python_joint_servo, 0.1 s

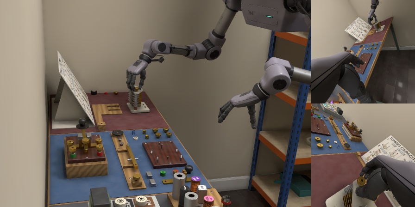R joints 2 22 99 34 -62 -19, 498 -359 133, 5 0 -100, 94 35 4, 32, tips 15 23 124, 23 70 126, 5 70 125, -11 40 66, -27 38 59. L joints -17 37 127 56 -68 -30, 368 288 188, 3 -4 -100, -64 77 -5, 96, tips 15 12 123, 26 -105 124, 5 -106 125, -16 -106 122, -40 -102 103. Torso joints 564. Base. Camera 1228 1324 721, -42 -84 -34, -90 43 5
right.servo_j([0.037, 0.390, 1.724, 0.592, -1.087, -0.331])
right.gripper.move(0.032)
right.move_thumb(0.015, 0.023, 0.124)
right.move_index(0.023, 0.070, 0.126)
right.move_middle(0.005, 0.070, 0.125)
right.move_ring(-0.011, 0.040, 0.066)
right.move_little(-0.027, 0.038, 0.059)
left.servo_j([-0.294, 0.643, 2.210, 0.971, -1.183, -0.528])
left.gripper.move(0.096)
left.move_thumb(0.015, 0.012, 0.123)
left.move_index(0.026, -0.105, 0.124)
left.move_middle(0.005, -0.106, 0.125)
left.move_ring(-0.016, -0.106, 0.122)
left.move_little(-0.040, -0.102, 0.103)
torso.move(0.564)
base.move(0.000, 0.000, 0.000)

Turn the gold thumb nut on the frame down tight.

right.servo_j([0.162, 0.487, 1.576, 1.001, -1.266, -0.870])
right.move_thumb(0.015, 0.022, 0.124)
right.move_middle(0.005, 0.071, 0.125)
left.servo_j([-0.293, 0.644, 2.210, 0.970, -1.184, -0.528])
